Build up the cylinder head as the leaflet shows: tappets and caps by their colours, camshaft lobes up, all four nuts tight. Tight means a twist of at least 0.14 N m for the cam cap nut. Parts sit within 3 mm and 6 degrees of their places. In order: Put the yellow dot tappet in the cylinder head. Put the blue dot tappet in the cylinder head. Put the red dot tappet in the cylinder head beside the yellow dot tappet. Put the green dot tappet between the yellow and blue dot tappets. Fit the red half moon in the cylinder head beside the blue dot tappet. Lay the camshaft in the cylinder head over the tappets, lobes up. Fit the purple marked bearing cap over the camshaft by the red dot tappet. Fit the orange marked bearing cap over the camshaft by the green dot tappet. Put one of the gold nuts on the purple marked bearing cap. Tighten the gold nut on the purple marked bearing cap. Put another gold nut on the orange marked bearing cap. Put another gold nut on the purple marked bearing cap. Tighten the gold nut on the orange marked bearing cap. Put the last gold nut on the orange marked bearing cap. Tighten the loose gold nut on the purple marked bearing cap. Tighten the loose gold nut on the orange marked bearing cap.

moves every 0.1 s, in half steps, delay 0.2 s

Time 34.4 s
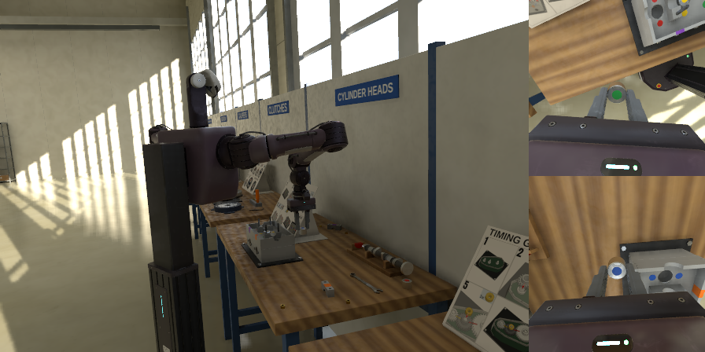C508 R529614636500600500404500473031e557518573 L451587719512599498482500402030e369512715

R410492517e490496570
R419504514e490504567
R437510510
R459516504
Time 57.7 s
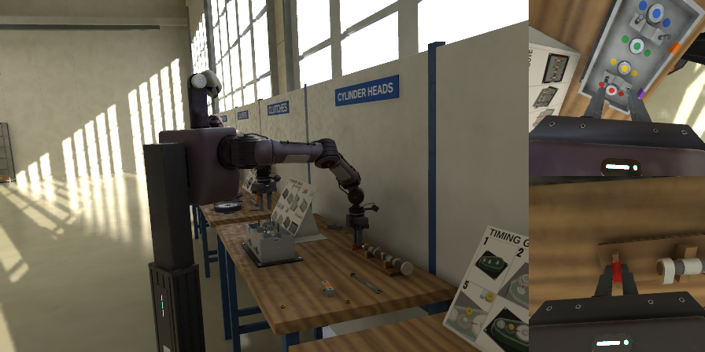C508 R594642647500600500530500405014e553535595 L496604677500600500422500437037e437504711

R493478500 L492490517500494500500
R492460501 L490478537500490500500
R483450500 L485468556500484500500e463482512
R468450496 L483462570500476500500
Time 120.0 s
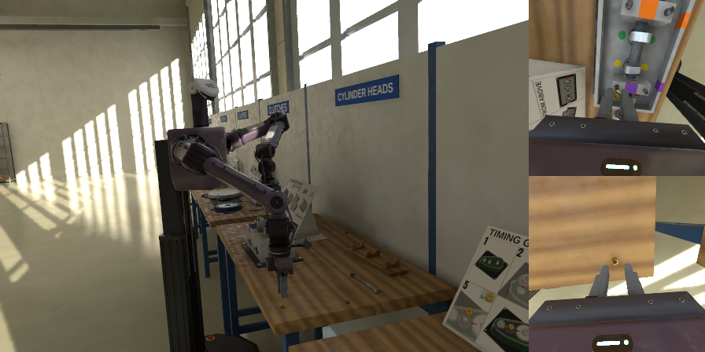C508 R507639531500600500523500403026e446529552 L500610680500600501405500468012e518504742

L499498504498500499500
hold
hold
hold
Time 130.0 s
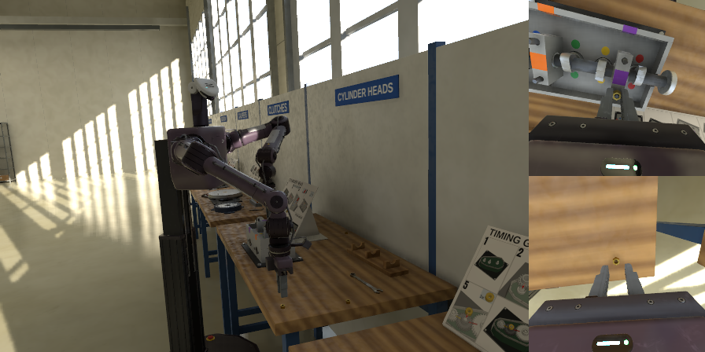C508 R507639532501600500523500403026e446529552 L500615680500600500481500598012e520508741

L502500501500604500500e495478486
L502500501497604500500
L502500501497604500500e493478490
L500500500500604500500
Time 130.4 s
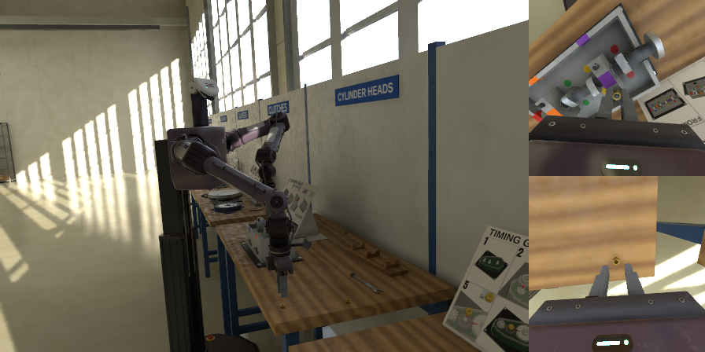C508 R507639531501600500523500403026e447529552 L500615680499600500557500582012e518503739

L501500498500604500500
L501500498500604500500
L501500498498604499500e492476484
L500500500497602500500
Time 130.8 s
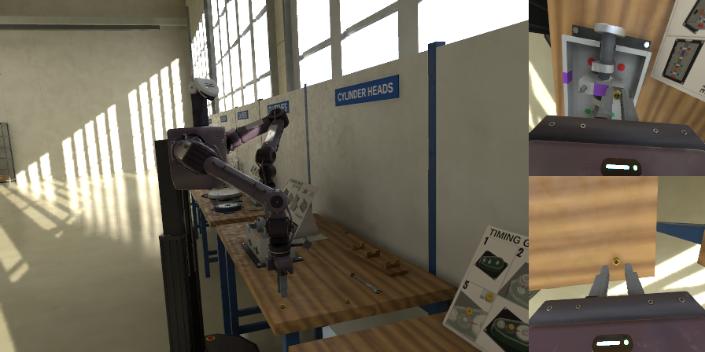C508 R507639532501600500523500403026e447529552 L500615680500600501599500517012e517499735

L500500500499602502500
L500500500500604500500e490478480
L500500500500604500500e497492490
L498500499500604500500
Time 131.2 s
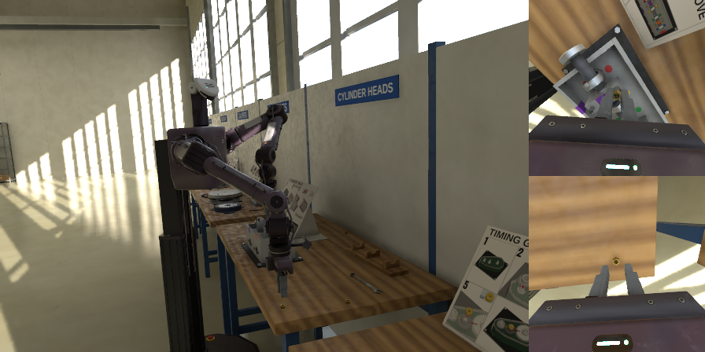C508 R507639531501600500523500403026e446529552 L501615680500600501587501450012e515495733

L498500499499604502500
L498500499499598502510
L499500502500560500508
L499500502500520500500
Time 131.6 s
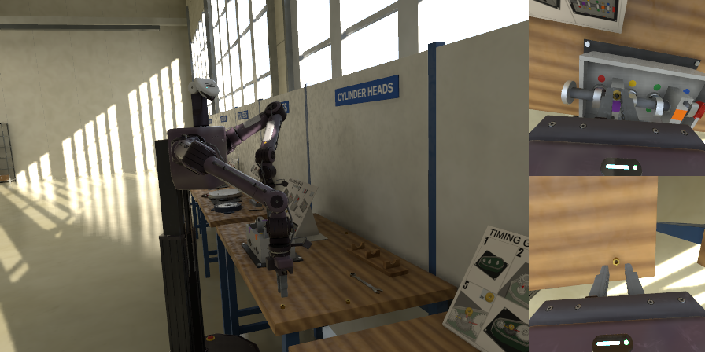C508 R507639532500600500523500403026e446529552 L501615680500600500525500403012e514492730

hold
hold
hold
hold
hold
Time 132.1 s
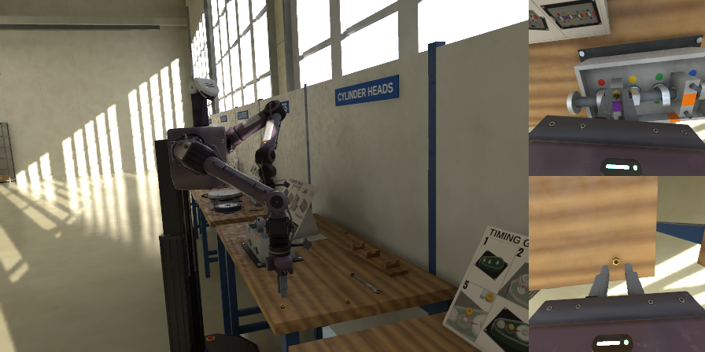C508 R507639531500600500523500403026e446529552 L501615680500600501508501400012e513490729

L499500502500492500500
L498498503498456499500
L498498503498416499500
L498500503500398500500
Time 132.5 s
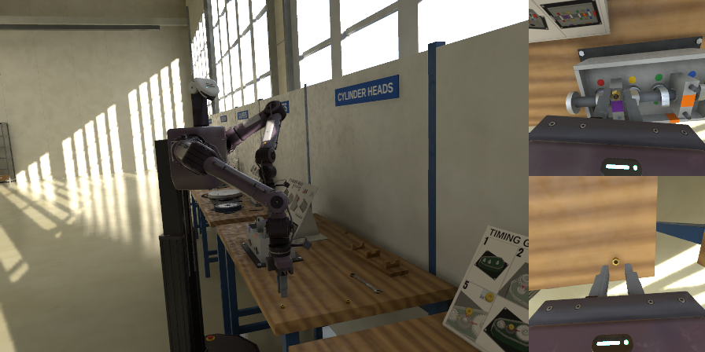C508 R507639531500600500523500403026e446529552 L501615680500600501515500401020e514491730

L499500502500396500500
L499500502500396500500
L499500502500396500500e509520512
L498498503498396499500
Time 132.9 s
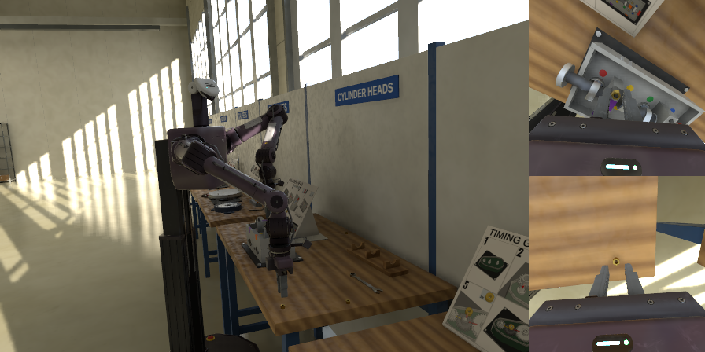C508 R507639531501600500523500403026e446529552 L501615680500600500579500439020e517497735

L498498503500396497500
L498500503500396500500
L499500502500394500500e507524510
L499500502500396500500
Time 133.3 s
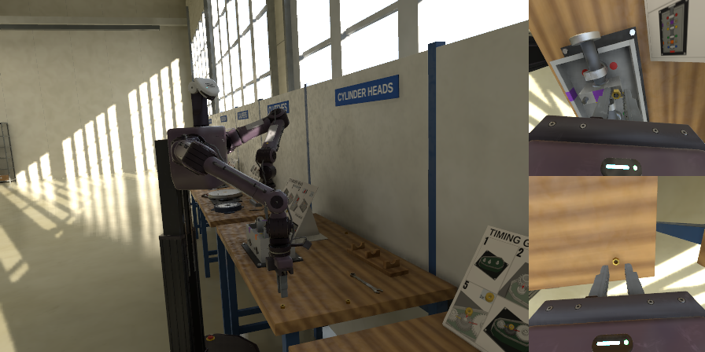C508 R507639531501600500523500403026e446529552 L501615680500600500599500514020e518502738

L499498502500396500500
L499498502498396499500e504520508
L498500503501396498500
L496500502500396500500
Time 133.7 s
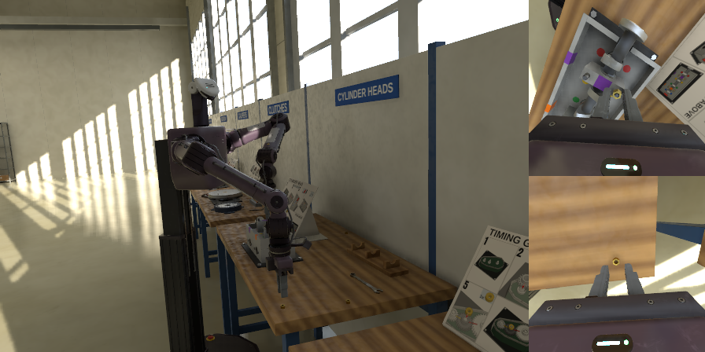C508 R507639531500600500523500403026e446529552 L501615680499600500559501581020e519507741

L499500502500396500500e502518507
L499500504501396498500
L499498502501396498500
L497498500498396499500
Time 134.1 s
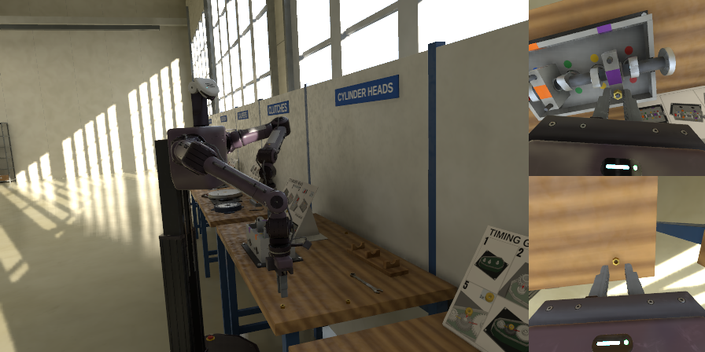C508 R507639531500600500523500403026e446529552 L501615680499600500493500600020e520510742

L498500503498394499500e502518507
L498500503500394500500
L499498502500396500500
L498500503500396500500e502516507
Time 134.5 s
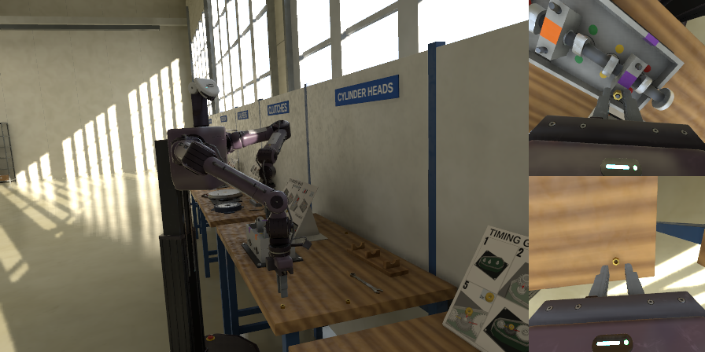C508 R507639531501600500523500403026e446529552 L501615680500600500417500556020e521516744

L499500502500396500500e502506501
L499500502500396500500e501492496
L498498503500402500480
L498498503500436500500
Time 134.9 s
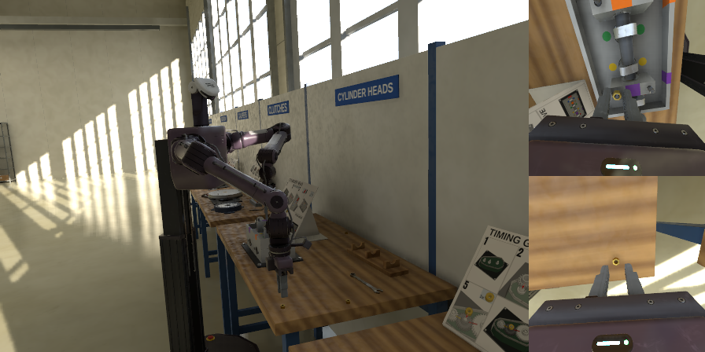C508 R507639531500600500523500403026e446529552 L501615680500600500402500480020e521517744

L498500503500474500500
L500500503
hold
hold
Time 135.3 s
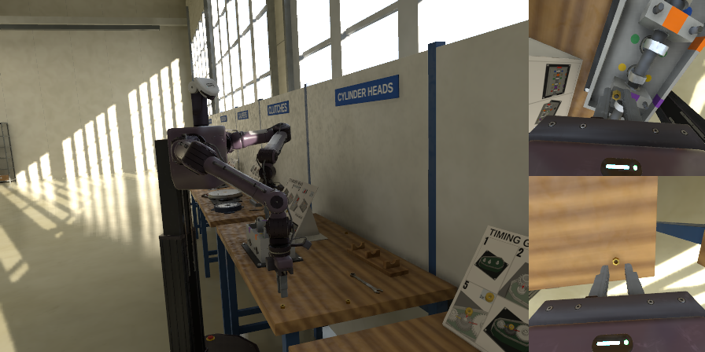C508 R507639531500600500523500403026e446529552 L501615680500600500417500444012e521518745

hold
hold
L499500502498544499500e499484494
L499500502500588500500
L499500502500604500500
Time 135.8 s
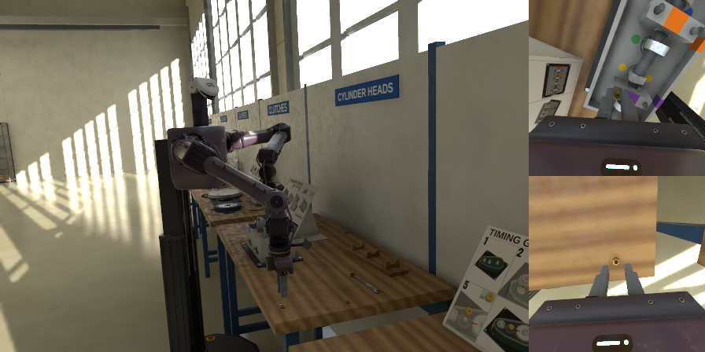C508 R507639531501600500523500403026e447529552 L501615680500600500415500447012e521518745

L499500502500604500500
L500500503500604500500e497480490
L500500503500606500500
L500500503500606500500
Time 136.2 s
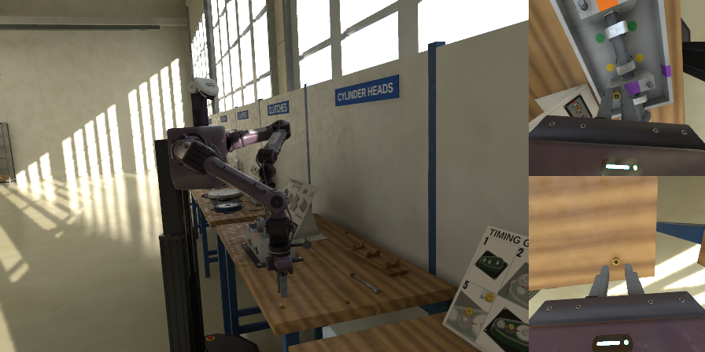C508 R507639531500600500523500403026e447529552 L500615680500600500403500523012e520514743

L500500503498604499500e496476489
L502500501498604499500
L502500501500606500500
L502500501500606500500
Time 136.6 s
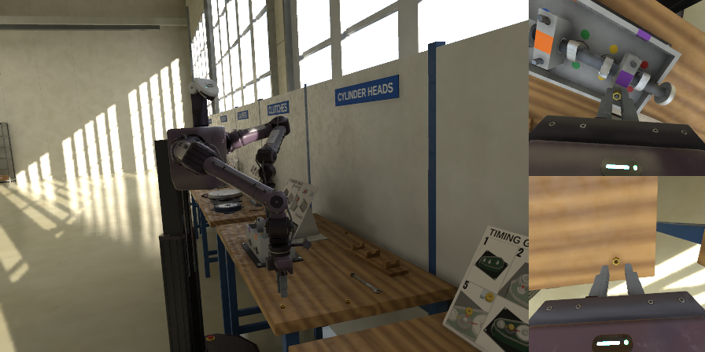C508 R507639531501600500523500403026e446529552 L500615680500600500458500591012e519508741

L502500501500604500500e497480488
L502500501500604500500
L502500501498604499500e494474485
L502500501498604499500
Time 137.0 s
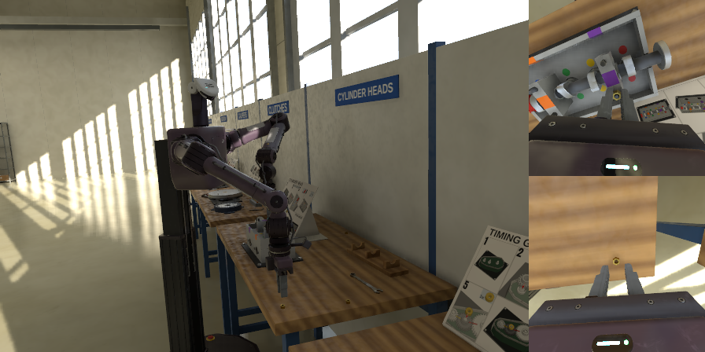C508 R507639532501600500523500403026e447529552 L500615680499600501536500593012e519504738

L500500500500606500500
L500500500500606500500
L500500500500606500500e492476481
L500500500499604502500
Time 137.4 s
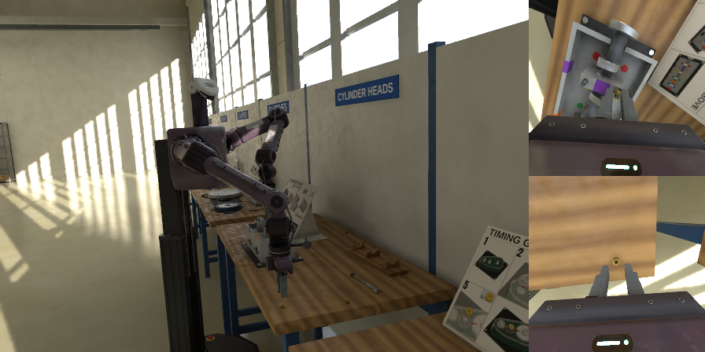C508 R507639532500600500523500403026e447529552 L500615680500600501592500538012e517499735

L500500500499604502500
L500500500500604500500
L500500500500606500500e498494493
L500500500499606502500
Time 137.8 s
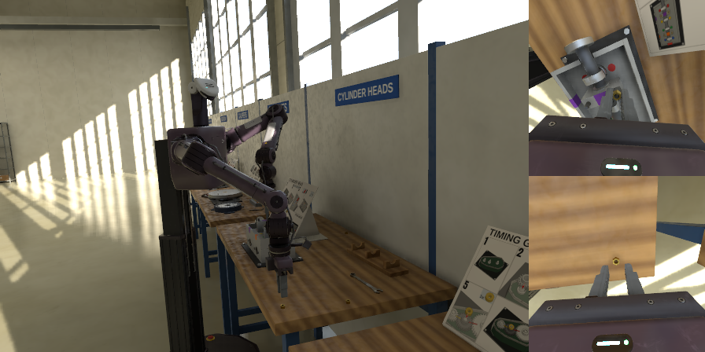C508 R507639531501600500523500403026e446529552 L501615680500600501595501469012e516495733

L498500499499604502500e500498497
L498500499500604500500e504502498
L500500500500598500510
L500500500500560500508
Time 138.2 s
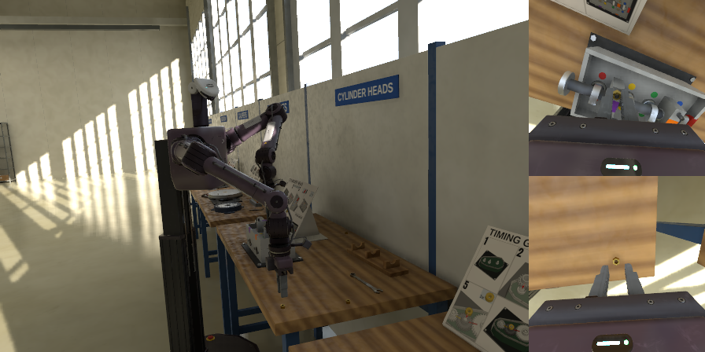C508 R507639531500600500523500403026e446529552 L501615680500600501535501406012e515494731

L499500502500520500500
hold
hold
L498498503
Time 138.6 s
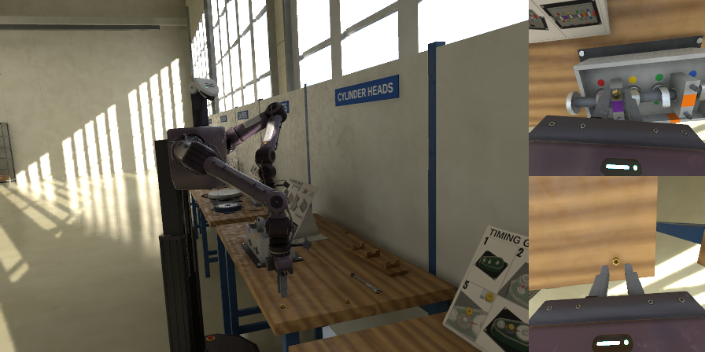C508 R507639531500600500523500403026e446529552 L501615680500600501508501400020e515493731

L496498502498492499500
L496498502498456499500
L498500503500416500500
L500500503500400500500
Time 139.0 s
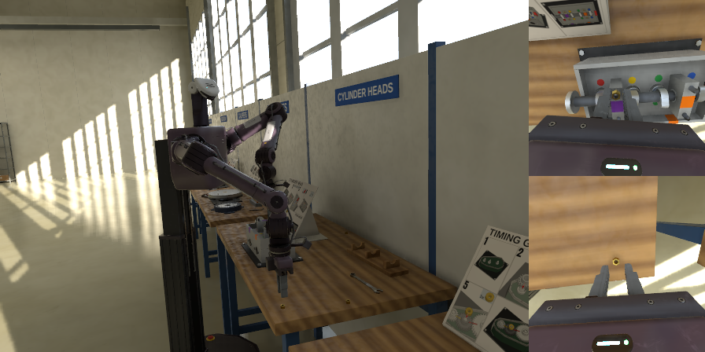C508 R507639531501600500523500403026e446529552 L500615680500600500523500403020e515494732

L500500503500396500500e509522514
L499498502498396499500
L497498500498396499500
L498500503500396500500
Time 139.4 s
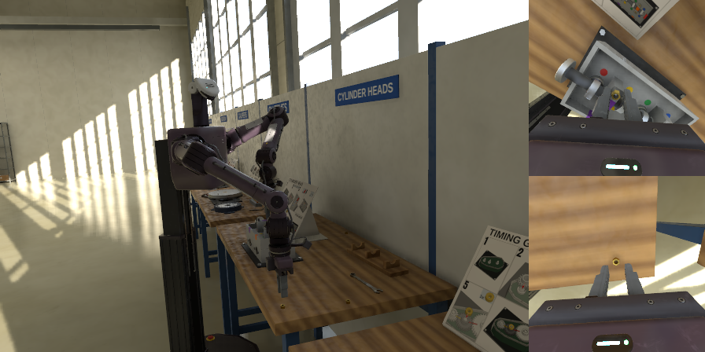C508 R507639532500600500523500403026e446529552 L501615680500600501579501439020e517498734

L498500503500396500500e507520508
L499500502500396500500
L499500502500396500500
L498500503501394498500
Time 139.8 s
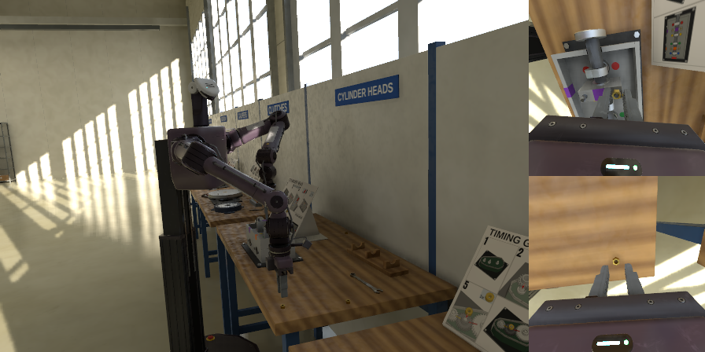C508 R507639531501600500523500403026e446529552 L501615680499600500597501524020e519504738

L498498503500394497500e504520508
L499498502498396499500
L499498502500396500500
L499500502500396500500e504518505
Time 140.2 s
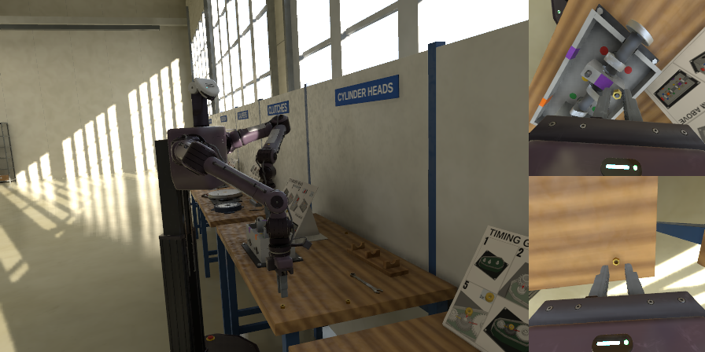C508 R507639531500600500523500403026e446529552 L501615680500600500550500587020e520509741

L498500503500396500500
L498500503500396500500
L498500503501396498500
L499498502501396498500e503516500
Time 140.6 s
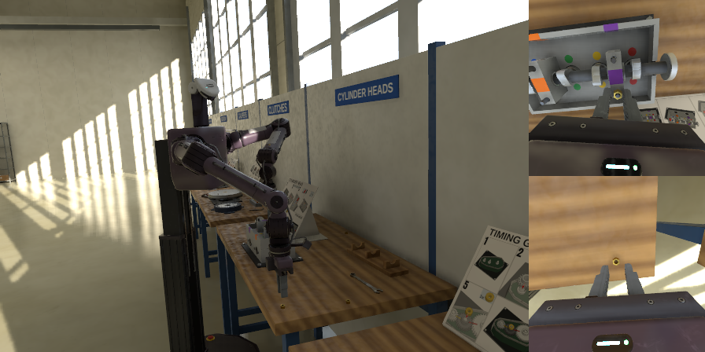C508 R507639531500600500523500403026e446529552 L501615680499600500473500596020e520513743

L499498502498396499500
L499500502498396499500
L498500503500396500500e502516501
L498500503500394500500e501496496
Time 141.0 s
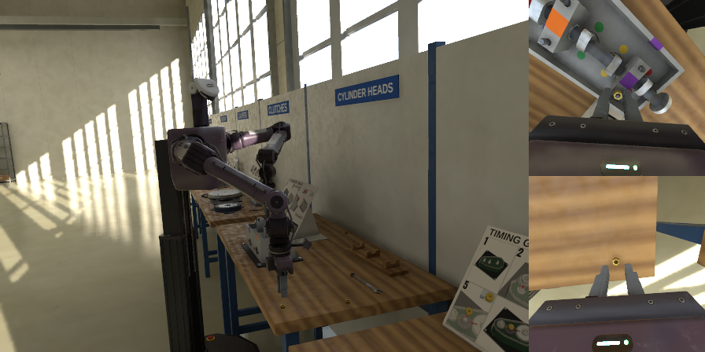C508 R507639531500600500523500403026e446529552 L501615680500600500412500548020e521518745

L499500502500396500500e501490496
L499498502500396500500
L498498503500402500480e500512503
L499500504500436500500
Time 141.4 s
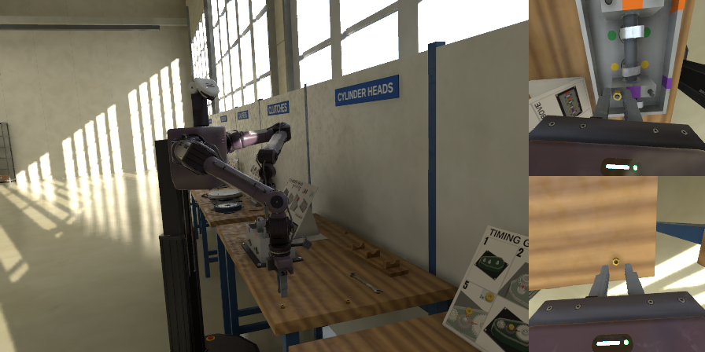C508 R507639531501600500523500403026e446529552 L501615680500600500402500480020e521517744

L499498502500474500500
L499498502
hold
L498500503498500499500
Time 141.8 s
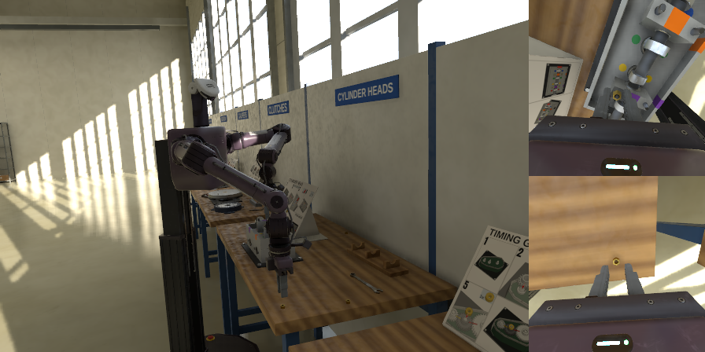C508 R507639532500600500523500403026e446529552 L501615680500600500418500443012e521519745

hold
L498500503500500500500
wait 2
L498500503500544500500
L498500503500590500500e498484489
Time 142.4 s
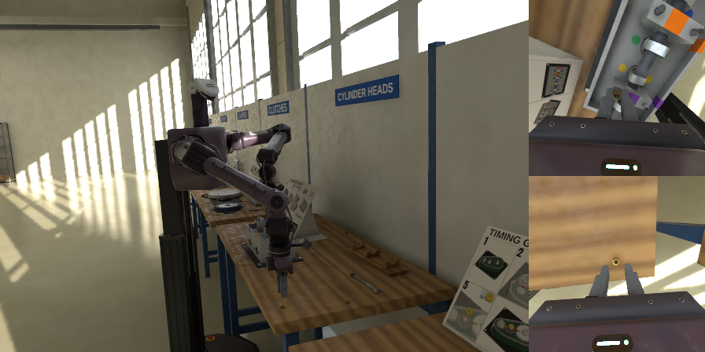C508 R507639531500600500523500403026e446529552 L501615680500600500418500443012e521519745

L498500503500604500500
L499500504500604500500
L500500503500606500500e498482489
L500500503500606500500
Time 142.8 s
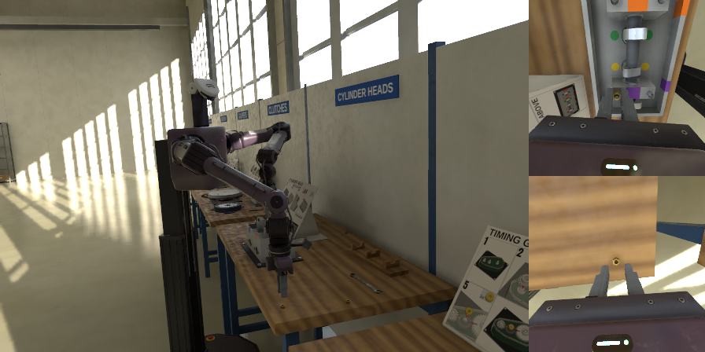C508 R507639531501600500523500403026e446529552 L500615680500600500400500493012e520516744

L500500503500604500500
L500500503500604500500e498480489
L503500502500606500500
L503500502500606500500
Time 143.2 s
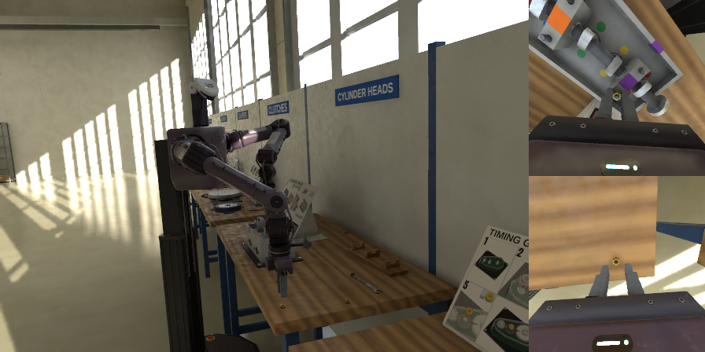C508 R507639531501600500523500403026e446529552 L500615680499600500433500574012e520511742

L503500502498604499500e495478486
L502500501498604499500
L503500500498604499500
L503500500498606499500
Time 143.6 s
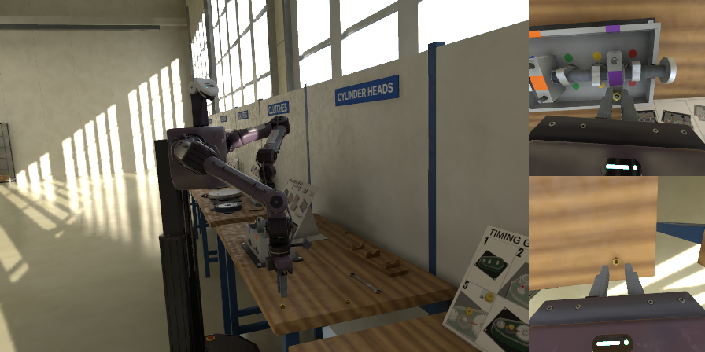C508 R507639532501600500523500403026e447529552 L500615680499600500497500600012e519508741

L503500500498606499500e493476482
L503500500498604499500
R499498502 L501500498498604499500
L501500498498606499500e492478481
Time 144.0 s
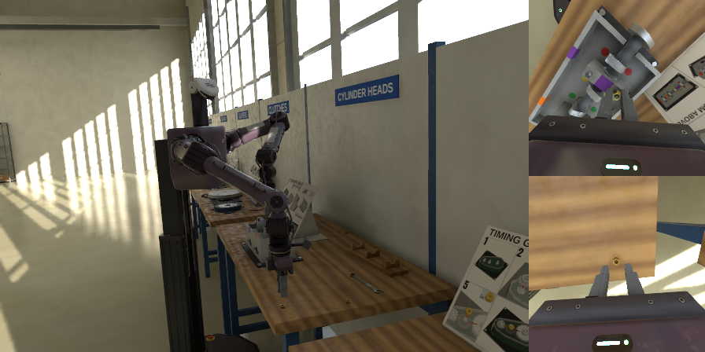C508 R507639532501600500523500403026e447529552 L500615681499600501577500564012e518502737

L501500498498606499500
L501500498500604500500
L500500497499604502500e490478480
L500500497499606502500
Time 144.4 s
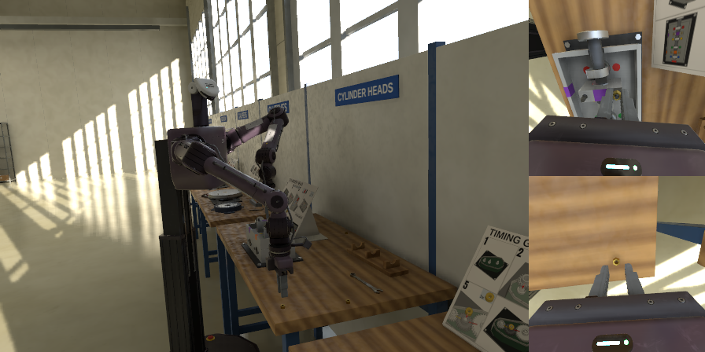C508 R507639532500600500523500403026e447529552 L500615681500600501600500498012e517498735

L498500499497606500500e498496496
L498500499499604502500
L498500499499604502500
L498500499500598500510
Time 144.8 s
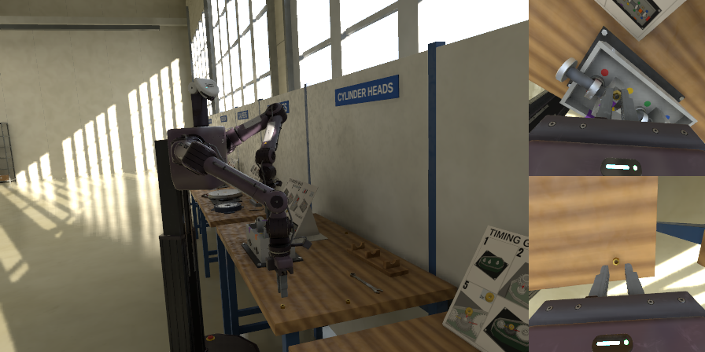C508 R507639531501600500523500403026e446529552 L501615681500600501568500427012e515494732

L497500500500562500508
L497500500
hold
L499500502498492499500
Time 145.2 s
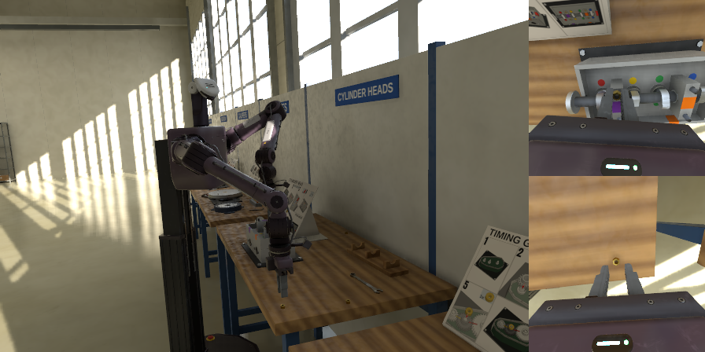C508 R507639531501600500523500403026e446529552 L501615680500600501507501400020e513491729

L498498503498456499500
L498498503500416500500
L498500503500398500500
L500500503500396500500
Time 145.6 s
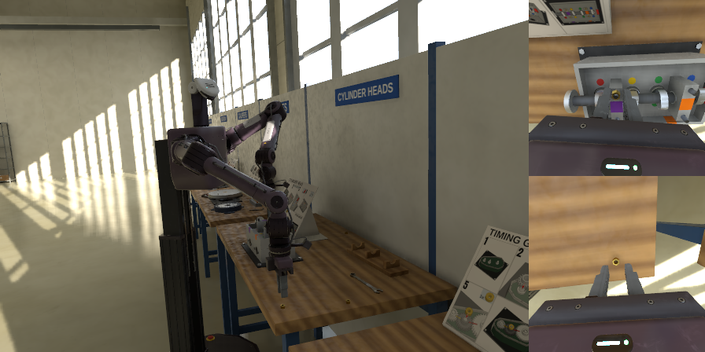C508 R507639531500600500523500403026e446529552 L501615680500600500521500402020e514492730

L499500502498396499500
L499500502498394499500
L498498503500394500500e507520510
L499498502500396500500
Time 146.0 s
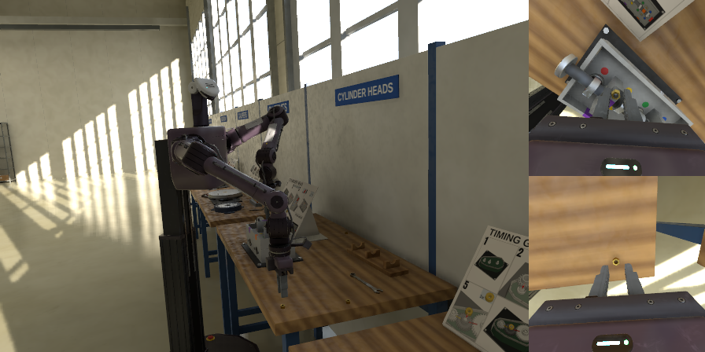C508 R507639531500600500523500403026e446529552 L501616680500600500584500446020e517498734

L499500502500396500500
L499500502500396500500
L498500503501396498500e505518506
L498500503501396498500
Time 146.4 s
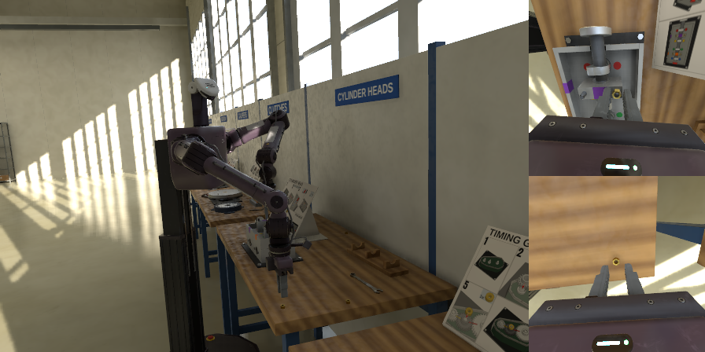C508 R507639531501600500523500403026e446529552 L501616680499600500594501533020e519504739

L497498500498396499500
L499498502498396499500
L498500503500396500500e504516505
L499500504500396500500
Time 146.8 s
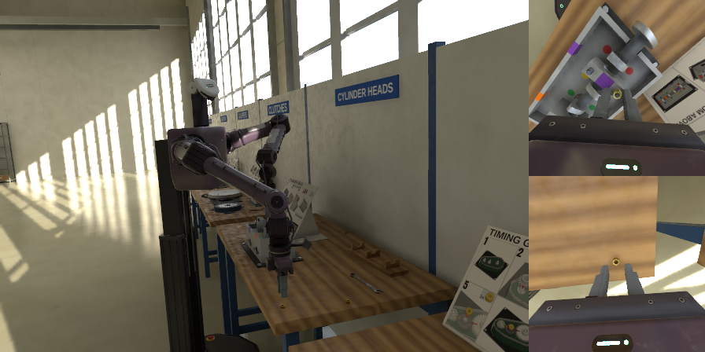C508 R507639531500600500523500403026e446529552 L501616680500600500551500586020e519508740

L499498502501396498500
L499500502500394500500
L499500502500394500500
L498500503500396500500e502516504
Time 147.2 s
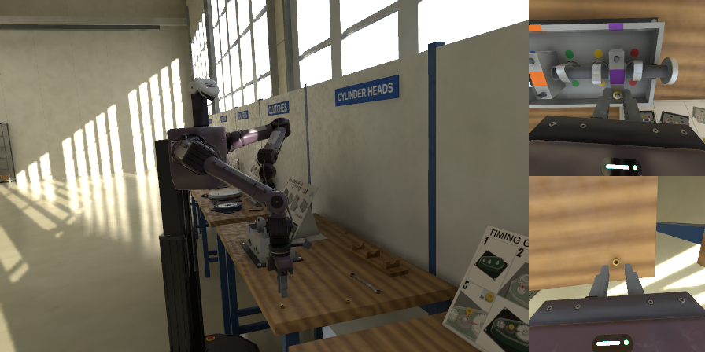C508 R507639531501600500523500403026e446529552 L501615680500600500464500593020e520513743

L498498503500396500500
L498498503500396500500
L499500502501396498500
L499500502501396498500e503508500
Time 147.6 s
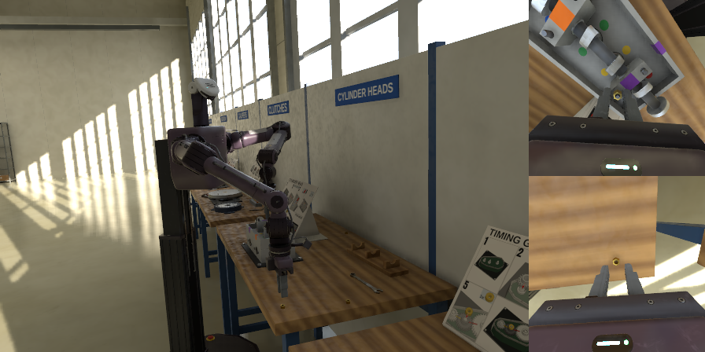C508 R507639531501600500523500403026e446529552 L501615680500600500408500539020e521518745

L499500502498396499500e499486494
L499498502498402499480
L498498503500436500500
L498500503500474500500
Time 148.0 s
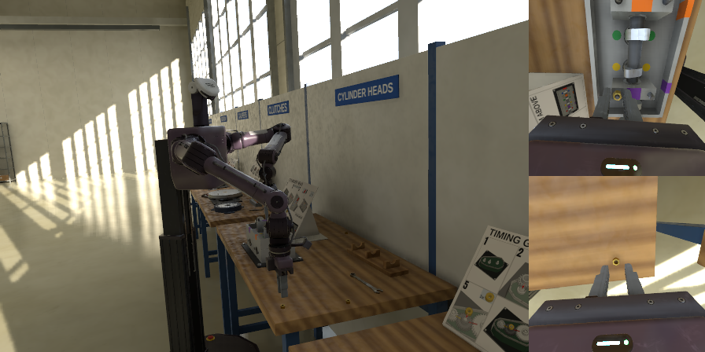C508 R507639531500600500523500403026e446529552 L501616680501600500408500462020e521518744

L499500504500494500500
hold
hold
hold
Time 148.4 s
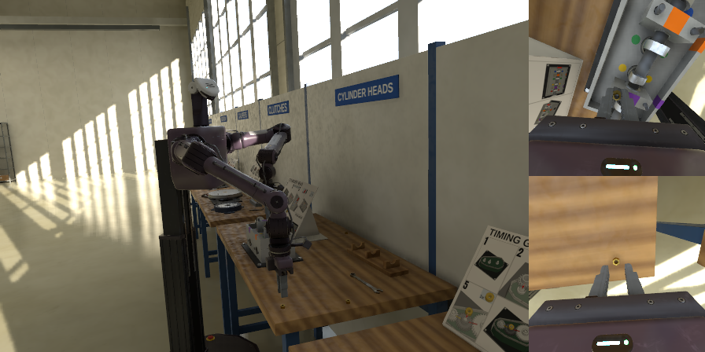C508 R507639531501600500523500403026e446529552 L501615680500600500417500444012e521519745

hold
L498500503500546500500e499488492
L498500503500592500500
L498500503500606500500
L500500503500608500500e498480489
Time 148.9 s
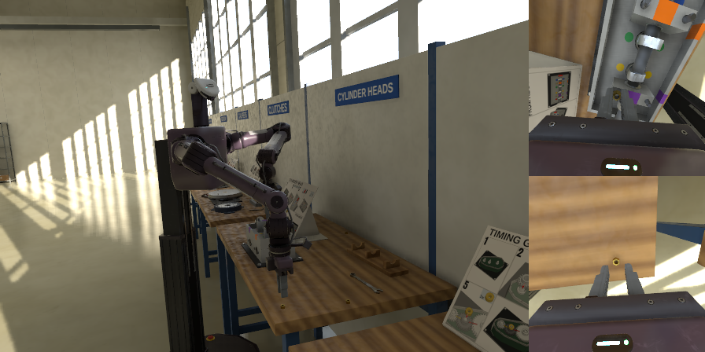C508 R507639532500600500523500403026e446529552 L501615680500600500403500475012e521516744

L500500503500608500500
L500500503500608500500
L500500503500608500500e497478488
L500500503500608500500
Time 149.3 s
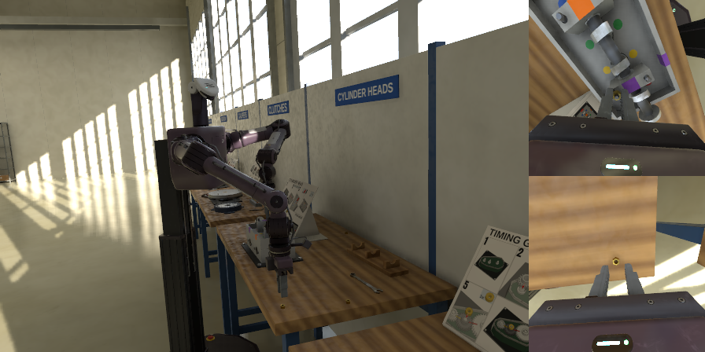C508 R507639531501600500523500403026e446529552 L500616680500600500416500554012e520513743

L502500501500608500500
L503500502500608500500e496478485
L502500501498608499500
L502500501498608499500
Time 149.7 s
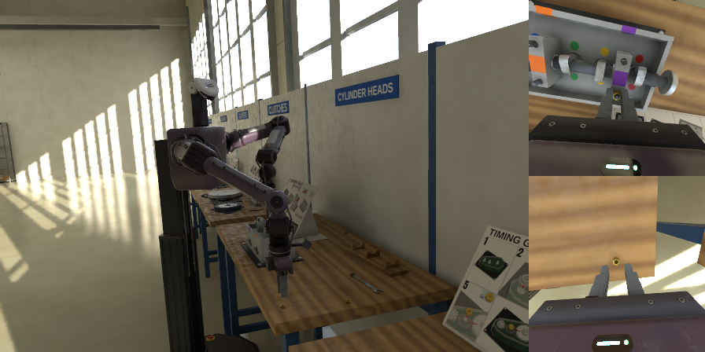C508 R507639532501600500523500403026e447529552 L500616680499600500483500599012e519507740

L503500500498608499500e493476482
L503500500498608499500
L503500500498608499500
L503500500498608499500
